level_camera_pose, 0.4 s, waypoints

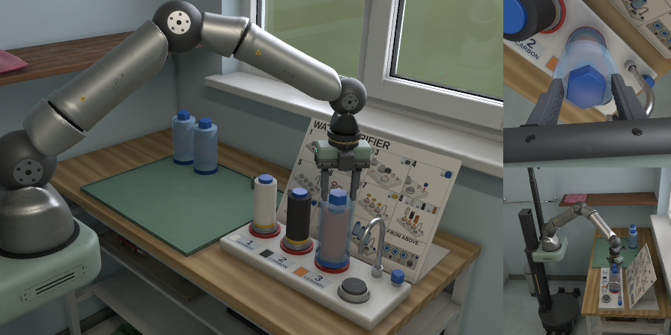R 201 554 1065, 0 100 0, 100 0 5, 52. Base. Camera 765, 1 42 91, 100 -2 0
R550638516500600500600500505052 B500500500

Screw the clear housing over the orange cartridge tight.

R550638516500600500559500581052
